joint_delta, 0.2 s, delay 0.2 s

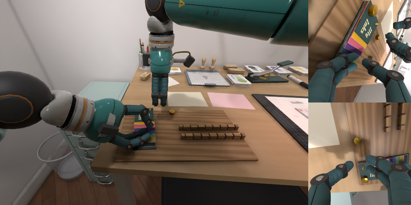R joints 75 21 -52 70 -121 96 61, 528 -25 70, 0 0 -100, -100 10 0, 24, tips 0 -21 145, 12 20 146, -12 20 146. L joints 26 32 -34 115 -137 55 -5, 425 17 43, 39 -66 -64, 42 -50 76, 8, tips 0 13 145, 12 -12 146, -12 -12 147. Torso joints 462. Base. Head -1 35. Camera 195 -2 286, 82 -1 -57, -2 -100 0

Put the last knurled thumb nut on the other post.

R501569442529558450059501t500500500i500499500m500500500 L498500499497501496498502t500500500i500494502m500499500 B500500500
